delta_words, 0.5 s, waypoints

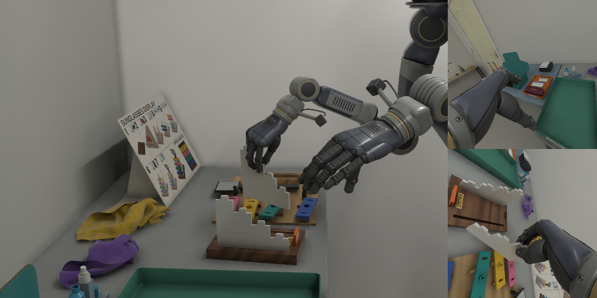R 73 467 1566, -24 94 24, -75 -3 -66, 2, tips 15 37 124, 24 54 126, 6 54 126, -10 43 56, -22 42 51. L 166 338 1010, -48 87 10, 74 34 58, 96, tips 15 12 123, 21 -106 124, 4 -106 125, -13 -107 122, -28 -104 102. Base. Camera 1438, -1 26 97, 100 4 0

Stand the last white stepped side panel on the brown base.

R left 20 down 9 near 81 ccw 30 close 2t502518493i497490496m499491495r500500500l500500500 L right 0 B500500500
